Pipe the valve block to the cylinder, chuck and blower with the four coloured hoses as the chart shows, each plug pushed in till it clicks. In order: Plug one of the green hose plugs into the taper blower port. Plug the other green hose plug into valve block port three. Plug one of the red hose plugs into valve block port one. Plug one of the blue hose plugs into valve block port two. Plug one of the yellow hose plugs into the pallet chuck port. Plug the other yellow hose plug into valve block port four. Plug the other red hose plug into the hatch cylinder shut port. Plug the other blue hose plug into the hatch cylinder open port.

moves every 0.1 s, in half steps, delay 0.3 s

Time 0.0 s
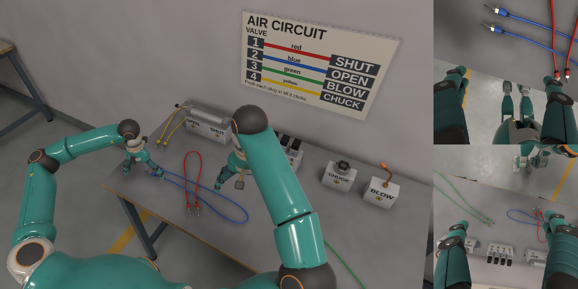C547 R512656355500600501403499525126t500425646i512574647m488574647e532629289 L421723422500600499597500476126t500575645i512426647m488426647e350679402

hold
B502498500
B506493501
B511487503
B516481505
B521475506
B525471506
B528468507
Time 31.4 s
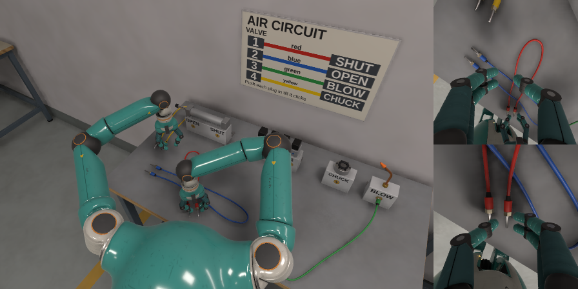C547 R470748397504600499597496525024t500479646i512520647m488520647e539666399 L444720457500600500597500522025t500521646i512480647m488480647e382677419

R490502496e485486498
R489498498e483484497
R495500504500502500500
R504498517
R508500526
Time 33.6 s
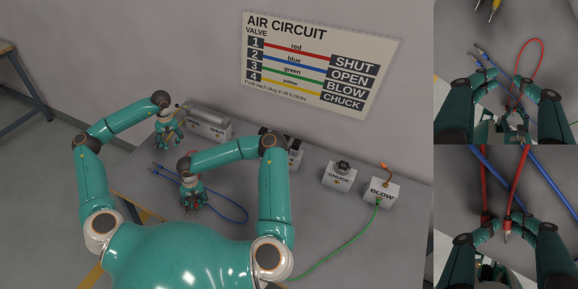C547 R469750404503600499597497525016t500483646i512516647m488516647e536665399 L444720457500600500597500522025t500521646i512480647m488480647e381677418

Rt500507497i500494498m500494498
Rt500515493i500488495m500489495
Rt500522489i500483492m500484492
Rt500521490
hold
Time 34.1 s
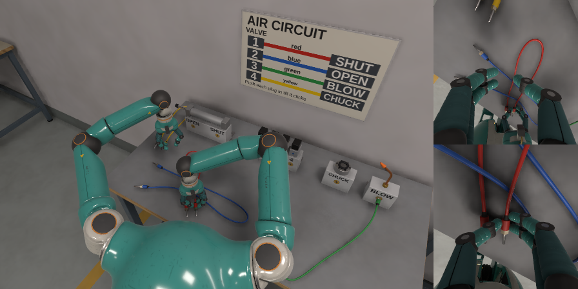C547 R469750404503600499597497525009t500486645i512512647m488512647e536665399 L444720457500600500597500522025t500521646i512480647m488480647e382677419

R503500499
R503494499
R502486501497500498500
R499474502489500495500
R498466503482500496500
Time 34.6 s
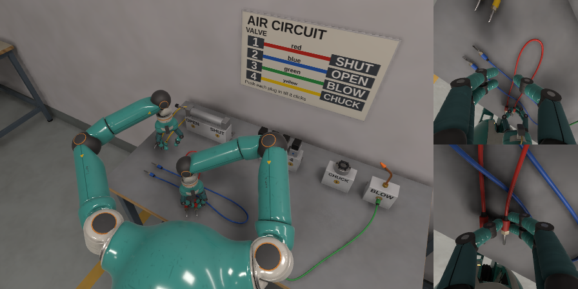C547 R469750404504600499597497525007t500487645i512511646m488512647e536665399 L444720457500600500597500522025t500521646i512480647m488480647e381677418

R498462503475500494500
R499466502478500494500
R500482500
R500496500496500500500
L500500500
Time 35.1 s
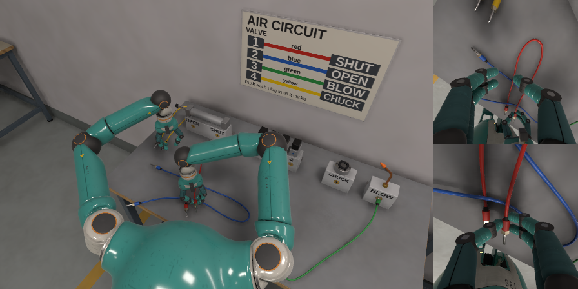C547 R469743404507599486597497525007t500488645i512511646m488512647e535665399 L444720457500600500597500522025t500521646i512480647m488480647e381677418

R500500500500500500500
hold
R507496504503494499500
R523486516504482500500
R539474528507468504500
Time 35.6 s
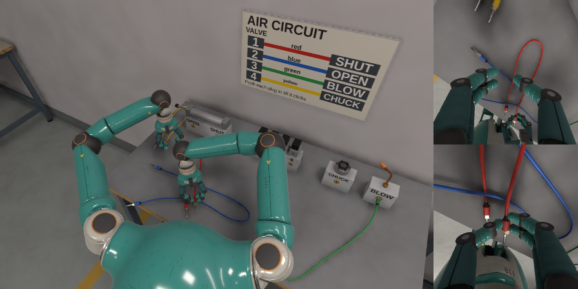C547 R469741404508598481597497526007t500488645i512511646m488512647e535665399 L444720457500600500597500522025t500521646i512480647m488480647e381677418

R554470538507452504500e542484488
R562470545505436503500e548490487
R562476545503426502500e547498489
R560482544500420500500e544504489
R558488540498416499500e539506491
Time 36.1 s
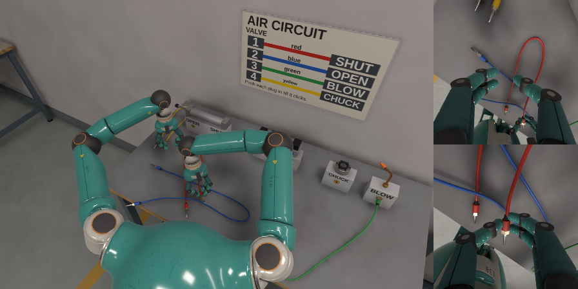C547 R479735411511599489585497553007t500488645i512511646m488512647e544663397 L444720457500600500597500522025t500521646i512480647m488480647e382677419

R551490539497416498500e531504491
R549496535498416496500e529506492
R549496535499414494500
R549500535499414494500
R549504535498414496500
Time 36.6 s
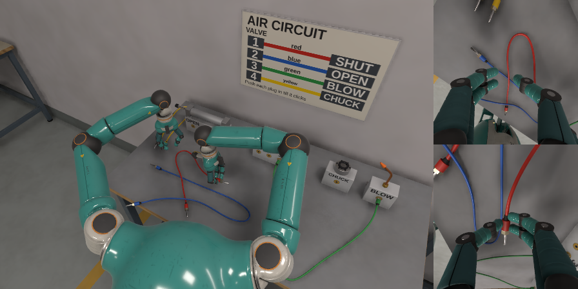C547 R493731422515599497533498594007t500488645i512511646m488512647e552664395 L444720457500600500597500522025t500521646i512480647m488480647e381677419

R552500537498414499500
R558502540497414501500e552510476
R563504543495418504500e552510473
R568510549489426507500
R573516557480438514500
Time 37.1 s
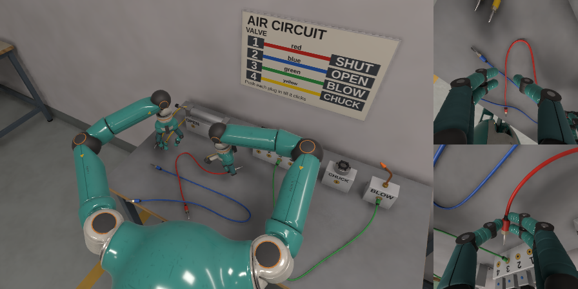C547 R508731433515598510448499585007t500488645i512511646m488512647e566667390 L444720457500600500597500522025t500521646i512480647m488480647e381677419

R569534556477454514500
R549542546485474509500
R528540531493488503500
R511522513
hold
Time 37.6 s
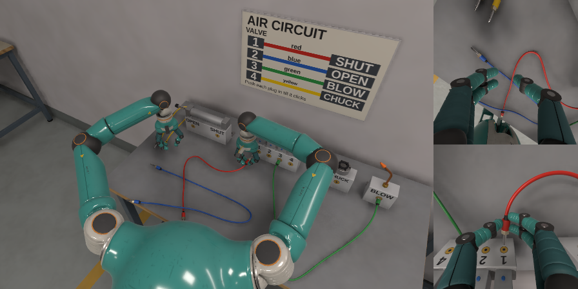C547 R525735445501600502412500547007t500488645i512511646m488512647e573674388 L444720457500600500597500522025t500521646i512480647m488480647e381677419

hold
hold
R506500509500496500500t500522489i500482492m500482492
R513502517500494500500t500525487i500480491m500480491
R514502520m500480490
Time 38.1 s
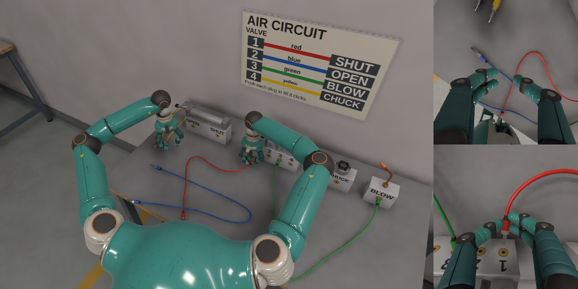C547 R529741449500600499409500542007t500488645i512511646m488512647e572678389 L444720457500600500597500522025t500521646i512480647m488480647e382677419

R510500518i500480490
R510500518
R510500518
R512500522
R515500526
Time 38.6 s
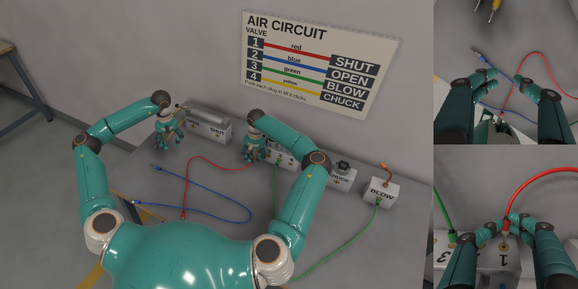C547 R532741453500600499408500540006t500488645i512512647m488512647e570679390 L444720457500600500597500522025t500521646i512480647m488480647e382677419

R516500528
R519500530
R517500529
R519500530504500498500
R514502523
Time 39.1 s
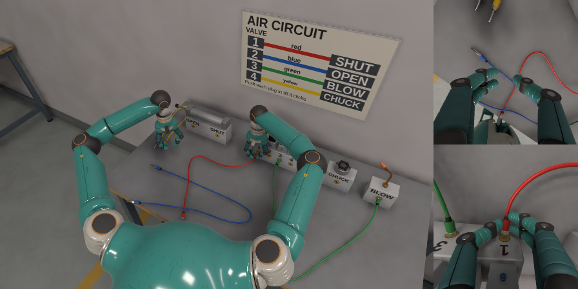C547 R534741458499600498408500540006t500488645i512512647m488512646e567680392 L444720457500600500597500522025t500521646i512480647m488480647e382677419

hold
R505500508
R500502500
R498502499
hold
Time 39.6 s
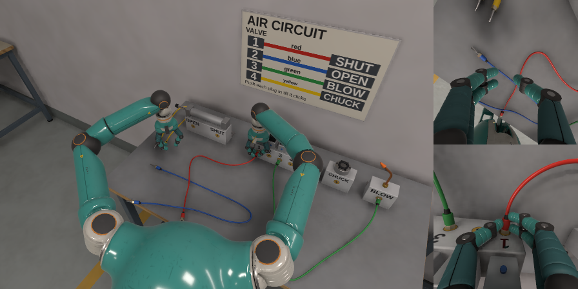C547 R536741461500600498408500539006t500488645i512512647m488512646e565681393 L444719457500600500597500522025t500521646i512480647m488480647e382677419

hold
L476500504500488500500
R498496499t500517492i500486494m500487494e501490498 L452500510500476500500
R492476490t500502498i500499498m500499498e507482493 L431500514500460500500
R483452478t500492501i500508500m500507500e508470491 L421500517500444500500
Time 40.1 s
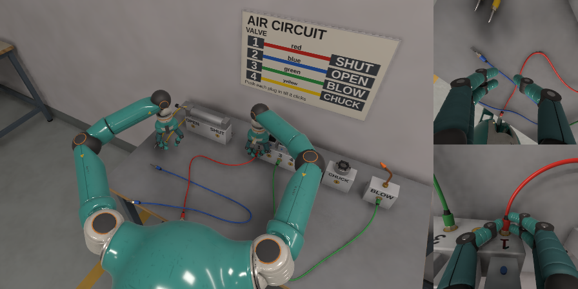C547 R536741460500600499408500540006t500488645i512512647m488512646e566681393 L443720457500600500597500523025t500521646i512480647m488480647e380677418

R465430465t500488502i500511501m500510501 L418498515500434500500
R449426457 L419500514500430500500
R429440452t500495501i500505501 L417502517500432500500
R418456450 L419500518500440500500
R427470455e482472503 L426500513500454500500
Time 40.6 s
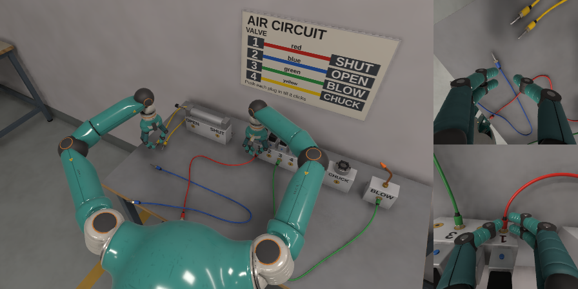C547 R532732456500600500408500540014t500484645i512515646m488515646e568674391 L426719461500600500580500560025t500521646i512480647m488480647e370676413

R444478466e485480502 L442500511500472500500
R469490481e492494502 L468498506502488501500
R491496495e497498501
L500502500
R502500501
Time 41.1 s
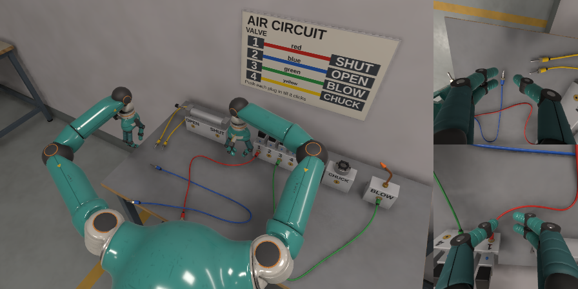C547 R512719443500600500408500540024t500479646i512520647m488520647e564667391 L405720465501600500541500591025t500521646i512480647m488480647e361675405

L500500500500500500500
L500500500
B500500504
B503498516
B506495534
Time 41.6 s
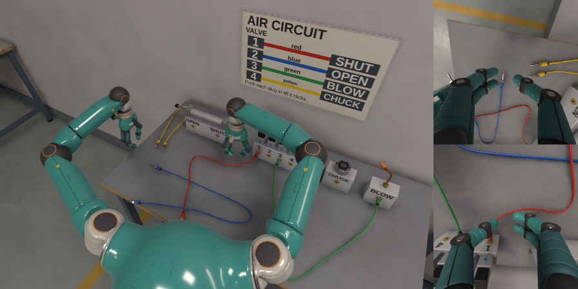C547 R512720443500600499408500540024t500479646i512520647m488520647e564667391 L404720465500600500540500591025t500521646i512480647m488480647e361676405

B509492550
B511490560
B513490565
B513490566
B511491560
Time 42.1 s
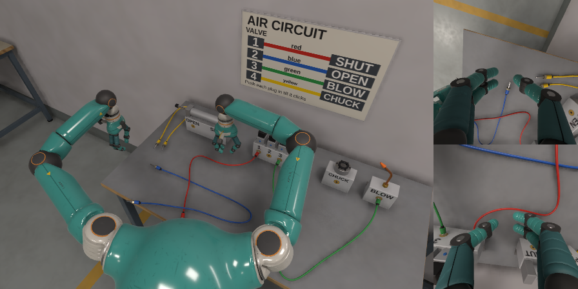C547 R500720450500600499404500529024t500479646i512520647m488520647e559667401 L390720459500600500530500595025t500521646i512480647m488480647e355676397

B509493548
B506495534
B503497518
hold
hold
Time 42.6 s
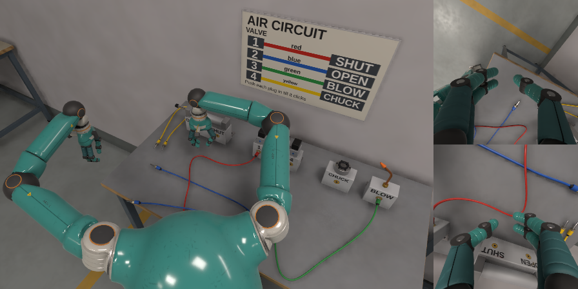C547 R474720460500600499400500507024t500479646i512520647m488520647e541667428 L365720444500600500507500600025t500521646i512480647m488480647e344676373

hold
hold
hold
R480504483500492500500
R456510464500482500500
R436514447502470501500
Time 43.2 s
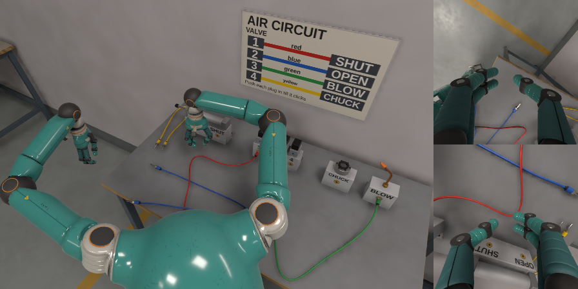C547 R474720460500600499400500506024t500479646i512520647m488520647e541667428 L365720443500600500507500600025t500521646i512480647m488480647e344676373

R423514439502460501500
R417514433501448503500e440500503
R416512430499440502500
R418512431499436502500
R419510434500434504500
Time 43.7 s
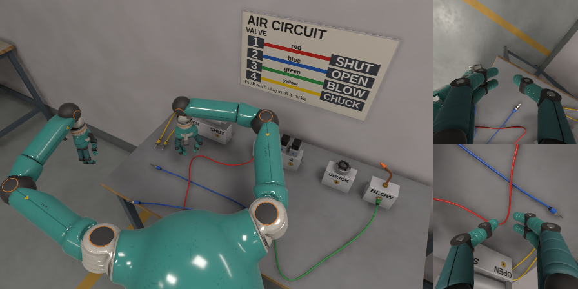C547 R459723448500600500402500480024t500479646i512520647m488520647e529668430 L365720443500600500507500600025t500521646i512480647m488480647e344676373

R422510436500432504500
R422510436501432503500
R420514435499434502500e422510482
R415518432498438503500e420510477
R415526432499450502500
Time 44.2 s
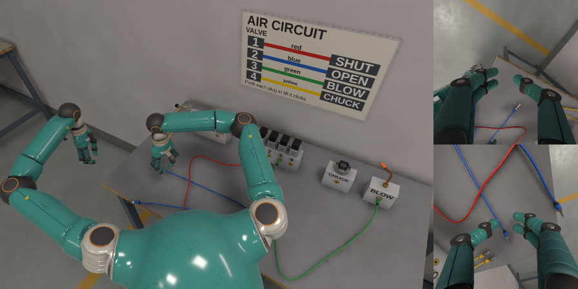C547 R437726430498600499432498427024t500479646i512520647m488520647e510671428 L365720443500600500507500600025t500521646i512480647m488480647e344676373

R420534432499462502500
R435538446501474503500
R455538463501484503500
R478524482
R493510496
